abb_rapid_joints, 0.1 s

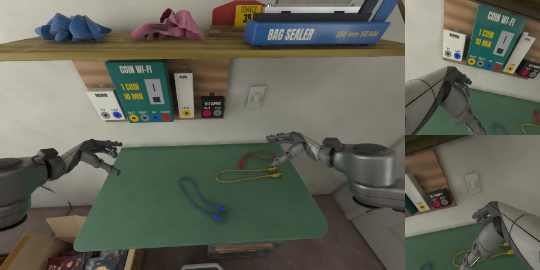R joints -9 102 -22 144 -2 -26 149, 470 -272 284, 25 70 -67, 94 -33 0, 104, tips 9 -10 133, 25 112 135, 6 113 135, -11 113 131. L joints -9 102 -22 144 -2 -25 149, 469 271 283, 24 -70 -67, -94 -33 0, 86, tips 9 10 133, 20 -112 135, 6 -72 123, -13 -80 128. Torso joints 786. Base. Head -3 42. Camera 136 -4 672, 74 -4 -67, -5 -100 0
T_ROB_R: MoveAbsJ [-9.2,101.7,-22.4,143.8,-2.2,-25.5,149.3], vmax, fine, tool0;
T_ROB_R: g_MoveTo 103.7;
T_ROB_R: Set_thumb [8.8,-10.0,133.1];
T_ROB_R: Set_index [24.9,112.3,134.9];
T_ROB_R: Set_middle [6.5,112.7,135.3];
T_ROB_R: Set_ring [-11.4,113.1,131.3];
T_ROB_L: MoveAbsJ [-9.3,101.8,-22.4,143.8,-2.2,-25.3,149.1], vmax, fine, tool0;
T_ROB_L: g_MoveTo 86.1;
T_ROB_L: Set_thumb [8.7,10.1,133.0];
T_ROB_L: Set_index [20.0,-112.5,134.6];
T_ROB_L: Set_middle [5.8,-71.9,123.3];
T_ROB_L: Set_ring [-13.0,-79.8,128.0];
Set_torso [786.3];
Set_base [0.0,0.0,0.0];
Set_head [-3.1,42.0];

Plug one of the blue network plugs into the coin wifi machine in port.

T_ROB_R: Set_ring [-11.4,113.0,131.4];
T_ROB_L: g_MoveTo 74.1;
T_ROB_L: Set_thumb [8.8,9.9,133.1];
T_ROB_L: Set_index [17.4,-112.5,134.8];
T_ROB_L: Set_middle [6.7,-47.6,85.0];
T_ROB_L: Set_ring [-11.0,-43.8,73.0];
Set_base [-0.1,0.0,0.0];
